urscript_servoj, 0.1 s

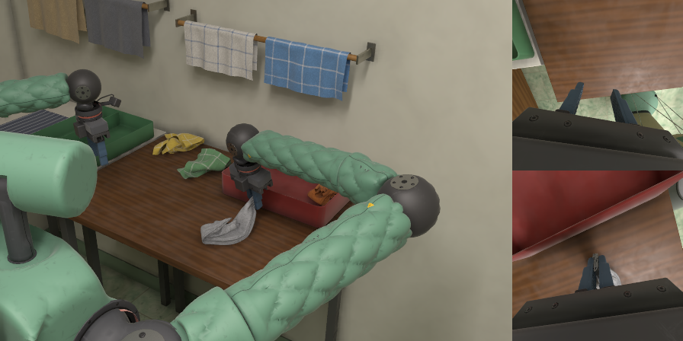R joints 105 25 -101 104 -92 82 -91, 767 31 62, 23 -4 -97, -18 -98 0, 7. L joints 135 77 -120 123 103 -92 25, 598 439 151, 8 -3 -100, -34 -94 0, 50. Torso joints 456. Camera -357 -710 903, 73 48 -48, 56 -83 2
servoj([1.8300, 0.4354, -1.7625, 1.8102, -1.6032, 1.4264, -1.5904]) # right
rq_move(239) # right
servoj([2.3529, 1.3420, -2.0987, 2.1480, 1.7925, -1.6019, 0.4288]) # left
rq_move(138) # left
set_torso([0.456])

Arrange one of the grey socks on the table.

servoj([1.8744, 0.4266, -1.7949, 1.8827, -1.7008, 1.4279, -1.4469]) # right
rq_move(244) # right
